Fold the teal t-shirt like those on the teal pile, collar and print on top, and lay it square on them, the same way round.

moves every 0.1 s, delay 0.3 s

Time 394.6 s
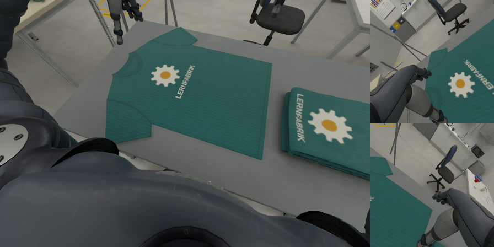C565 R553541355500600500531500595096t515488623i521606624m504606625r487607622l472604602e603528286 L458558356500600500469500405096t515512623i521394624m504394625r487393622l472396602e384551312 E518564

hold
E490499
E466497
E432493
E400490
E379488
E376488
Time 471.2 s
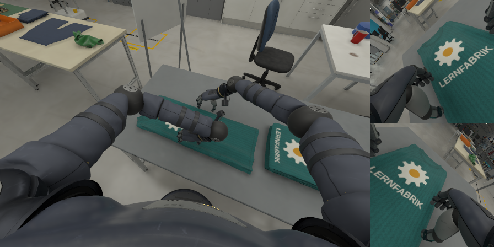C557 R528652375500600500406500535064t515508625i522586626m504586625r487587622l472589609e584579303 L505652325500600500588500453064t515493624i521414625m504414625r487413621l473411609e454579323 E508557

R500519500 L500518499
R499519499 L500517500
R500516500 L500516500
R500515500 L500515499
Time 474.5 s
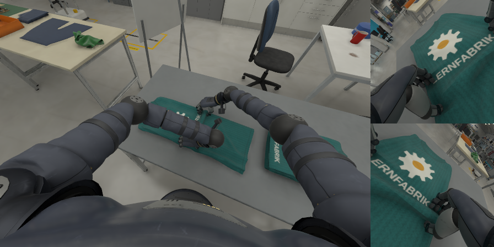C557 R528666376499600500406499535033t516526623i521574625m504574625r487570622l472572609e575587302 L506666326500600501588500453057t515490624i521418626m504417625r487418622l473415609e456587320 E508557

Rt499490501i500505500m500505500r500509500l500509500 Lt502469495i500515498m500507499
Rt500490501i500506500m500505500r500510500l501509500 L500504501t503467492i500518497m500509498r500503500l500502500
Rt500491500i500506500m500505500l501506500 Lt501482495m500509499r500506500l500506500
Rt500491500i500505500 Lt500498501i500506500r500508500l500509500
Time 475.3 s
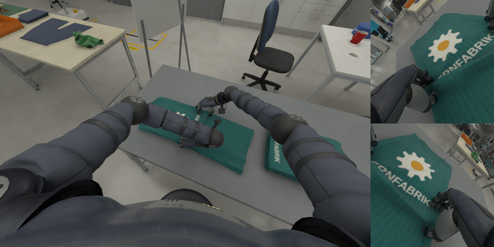C557 R528666376500600500406500535050t515515624i521579625m504580625r487580622l473582610e575587302 L505666326500600501588501453014t517460620i521433624m504429623r487429622l472428609e456587320 E508557

Rt502525496i500488499m500494499 Lt499516502i500491501m500494501r500491500l500491500
Rt502528494i500486498m500493499l500498500 Lt499516502i500489501m500493501r500490500l500490500
Rt501515497m500494500r500496500l500496500 L500503500t500514501i500490501m500493501
Rt500502500i500495499m500495500r500494500l500494500 Lt500511500i500491500
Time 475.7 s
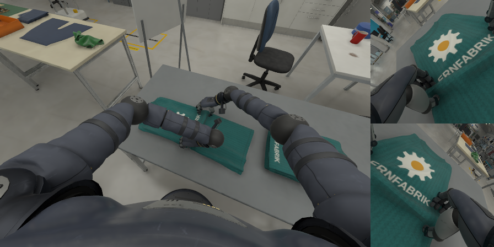C557 R528666376500600500406500535035t515526623i521575625m504577625r487575622l473577610e575587302 L505666326500600501588501453028t515472623i521431625m504428624r487428622l472426610e456587320 E508557

R501504500t499495503i500498501r500493500l500493500 Lt500509500i500493500m500496501
Rt499493503i500499501m500498501
Rt499493502i500500501r500497500l500496500
R502505500m500499501r500497500l500497500 Lt500500501r500502500l500502500
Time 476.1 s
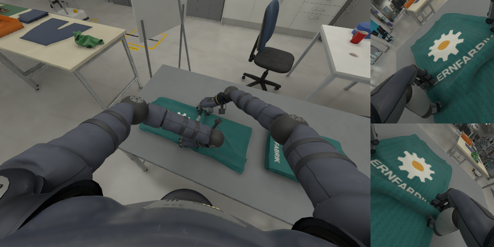C557 R528666376500600500406499535016t516538621i521567624m504570624r487569622l473571610e575587302 L506666326500600501588500453048t515485624i521422625m504422625r487422622l472420609e456587320 E508557

Rt499495501 Lt501492500i500503500m500501500r500505500l500505500
Rr500498500 Lt501484499i500507500m500503500
Rt500496502i500502501 L499503501t501479496i500510499m500505499
Lt501486497m500505499r500503500l500503500
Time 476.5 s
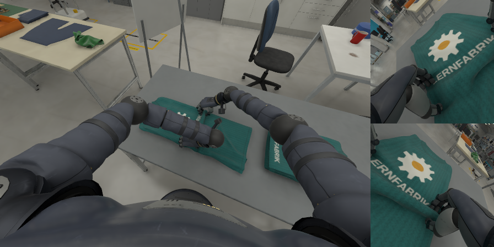C557 R528666376499600500406499535020t516533623i521566625m504569625r487565622l472567610e575587302 L506666326500600501588500453050t515487624i521421625m504422625r487423622l472421609e456587320 E508557

Rt500496501m500501501r500501500 Lt500494499i500506499m500505500r500505500l500505500
Rt499492501i500505501m500503501r500505500l500505500 Lt500502501i500502500r500505500l500505500
Rt499488501i500508501m500505501r500510500l500509500 L501503500t500504502r500504500l500504500
Rt500488501i500509501m500506501r500510500l500510500 Lt500504502i500500501m500501501r500503500l500503500
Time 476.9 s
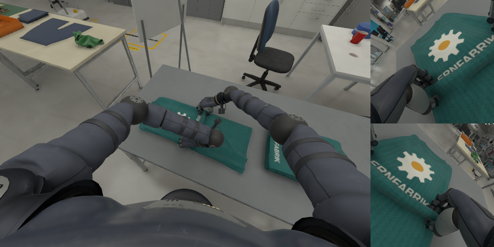C557 R528666376499600500406499535021t516532624i521566625m504569625r487564622l472566610e575587302 L505666326500600501588500453024t516468622i521430624m504427624r487428622l472426609e456587320 E508557

Rt500489500i500508500m500506500 Lt499504501
R502505500t500491500i500507500m500505500 Lm500501501r500502500l500502500
Rt500493500i500506500 Lr500502500l500502500
Rt500494501 Lt500503501
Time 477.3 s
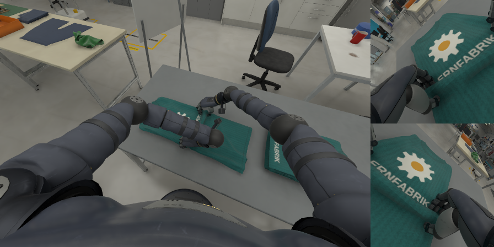C557 R528666376500600500406500535036t515522624i521572625m504574625r487575622l472577610e575587302 L505666326500600501588501453025t516470623i521431625m504430625r487434622l472432610e456587320 E508557

Rt500503500i500499500m500500501r500495500l500495500 L501503500r500500499l501500500
Rt501517498i500492499m500497500 Lt500504501i500498500m500499500r500496500l500496500
R501506500t502528494i500486498m500493499 Lt500506500i500497500m500498500r500492500l500493500
Rt503530491i500484497m500492498r500498500 Lt500507500i500496500m500497500r500492500l500492500
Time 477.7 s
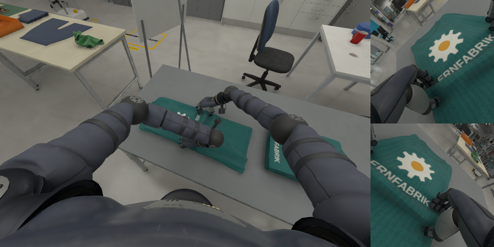C557 R528666376500600500406500535043t515518624i521575625m504576625r487575622l472576610e575587302 L505666326500600501588501453027t515472624i521431625m504430625r487436621l472433610e456587320 E508557

Rt501516495i500489498m500493499r500496500l500496500 Lt500507501r500495500
Rt500501501i500495500r500494500l500494500 Lt500506501i500496501m500498501
Rt499497502i500497500m500498501r500496500l500496500 Lt500498501i500500501m500499501r500505500l500506500
Rt499491503i500501500m500501501r500501500l500501500 Lt501489498i500504499m500502500r500506500
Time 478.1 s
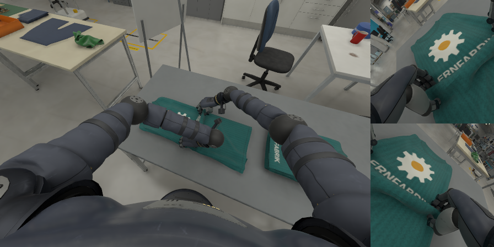C557 R528666376500600500406499535007t517543619i521564624m504568623r487569622l472571610e575587302 L505666326500600501588500453033t515477624i521429625m504428624r487427621l473425610e456587320 E508557

Rt499485504i500506501m500503502r500504500l500505500 Lt501481495i500509498m500504499
Rt499484503i500507501m500504501r500505500 Li500509498m500505499r500503500l500502500
Rt499485503i500507502m500504502 Lt500493499i500504500m500503500r500502500l500502500
Rt499487502i500506502m500504502 Lt500502502r500502500l500502500
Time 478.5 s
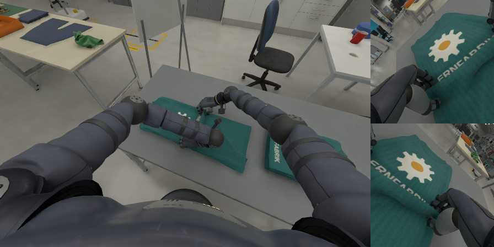C557 R528666376499600500406499535013t516537622i521564624m504567624r487567622l472569610e574588302 L506666326500600501588500453027t516472623i521431625m504429625r487432621l472430610e456587320 E508557

Rt499489501i500506501m500504501 Lt500504502i500500501m500500501r500503500l500503500
R502506499t499491501m500503501 L501503500t500504502r500503500l500503500
R502505499t500503500i500499500m500499500r500493500l500494500 Lt499504501
Rt501513498i500493499m500496499 Lt499506501i500499500m500500501r500498500l500498500
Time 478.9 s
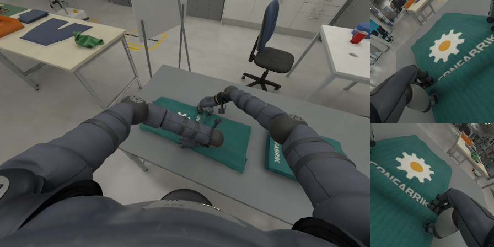C557 R528666376500600500406500535032t515523624i521569625m504570625r487571622l472572610e575587302 L505666326500600501588500453015t516464622i521435624m504433624r487435621l472433610e456587320 E508557

Rt502523494i500488497m500494498 Lt499508501i500497500m500499501r500495500l500495500
Rt503527491i500487496m500493498 Lt499508502i500497501r500495500l500495500
Rt502521492i500489497m500494499r500499500l501498499 Lt500501501i500499501r500503500l500503500
R502504500t501512496r500498500 Lt501494499i500502500m500501500
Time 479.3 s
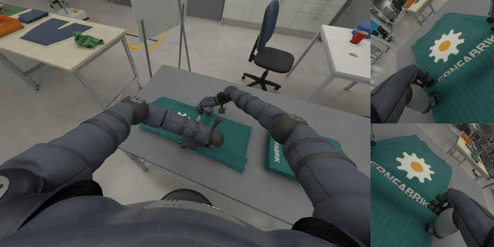C557 R528666376500600500406500535023t515529623i521566625m504568624r487565622l472567610e575587302 L505666326500600501588501453019t515468623i521435625m504433625r487436621l472434610e456587320 E508557

Rt501508498i500492499l500498500 L500503501t501487497i500505499m500503500
R502505500t500504499i500494499m500498500r500497500l500498500 Li500506498m500503499
Rt500501500i500496499r500497500l500497500 Lt500494498i500504499m500502500r500501500l500501500
Rt500499501i500497500m500499501r500497500l500497500 L500503500t500499500i500502500r500502500l500502500
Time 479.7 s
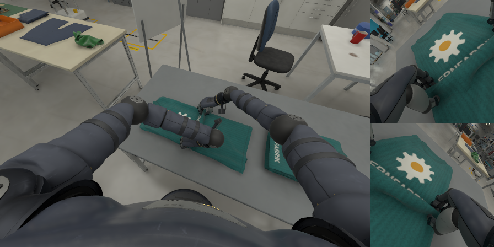C557 R528666376500600500406499535006t516541621i521562624m504564624r487563622l473565609e575587302 L505666326500600501588500453016t516465623i521436625m504433625r487437621l472435610e456587320 E508557

R502505499t500498501i500498500 Lt500495498i500504499m500502500
Lt501490496i500507498m500503499
Rt500506498i500495499m500498500r500498499l500499500 Lt502481493i500511497m500506499
Rt501513496i499492498m500496499 L501503500t502478490i499513495m500506498
Rt502521491i499488496m500494498 Li499514495m500506498r500501500l500501500
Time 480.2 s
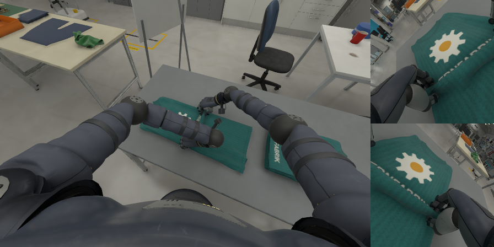C557 R528666376499600500406499535009t516538622i521561624m504563624r487560622l472561609e575587302 L505666326500600501588500453010t516462622i521437624m504435624r487439621l472437610e456587320 E508557

Rt503523490i499486495m500493498l500499500 L501504500t502480490m500507498
R502504500t503523489i500485494r501498500 Lr500501500
Rt503523489i500484494m501493497l500498500 L500503500t502480490i500515495r500501500l500501500
R502505500t503523489m501492497r500497500 Lt502479490
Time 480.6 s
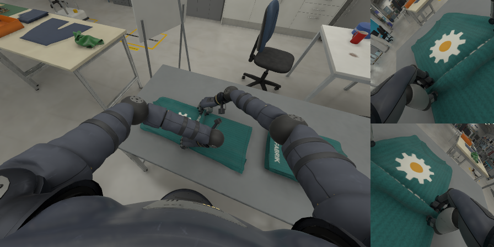C557 R528666376499600500406499535005t516540622i521560625m504561624r487559621l472560609e575587302 L505666326500600501588501453005t516458621i521438624m504437624r487440621l472438610e456587320 E508557

Lm501507498r500501500
Rt502524488l500499500 Ll500501500
L501503500t502479490r500501500
Ri498483494 Li499516495
hold
Rm500492497 Lm500508498r500501500
